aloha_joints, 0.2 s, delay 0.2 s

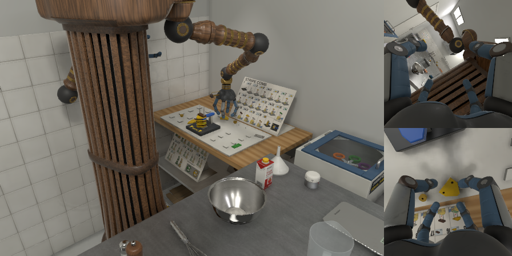R joints 38 79 -124 89 77 -56 49, 660 -213 921, 0 0 -100, 99 17 1, 76, tips 0 -48 179, 48 0 179, 0 48 179, -47 0 179. L joints -48 -36 51 141 136 -82 130, 258 93 1388, -25 -92 30, 38 19 90, 138, tips 0 79 179, 78 0 179, 0 -79 179, -78 0 179. Torso joints 572. Base. Camera -1034 -995 1714, 76 48 -44, 52 -85 -2
[-0.845, -0.635, 0.887, 2.467, 2.370, -1.431, 2.276, 0.71, 0.000, 0.079, 0.179, 0.078, 0.000, 0.179, 0.000, -0.079, 0.179, -0.078, 0.000, 0.179, 0.664, 1.377, -2.164, 1.556, 1.343, -0.980, 0.848, 0.39, 0.000, -0.048, 0.179, 0.048, 0.000, 0.179, 0.000, 0.048, 0.179, -0.047, 0.000, 0.179, 0.572, 0.000, 0.000, 0.000]

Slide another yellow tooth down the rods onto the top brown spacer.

[-0.845, -0.635, 0.888, 2.467, 2.370, -1.431, 2.276, 0.71, 0.000, 0.079, 0.179, 0.079, 0.000, 0.179, 0.000, -0.079, 0.179, -0.079, 0.000, 0.179, 0.657, 1.374, -2.165, 1.549, 1.346, -0.979, 0.807, 0.38, 0.000, -0.047, 0.179, 0.047, 0.000, 0.179, 0.000, 0.047, 0.179, -0.046, 0.000, 0.179, 0.572, 0.000, 0.000, 0.000]
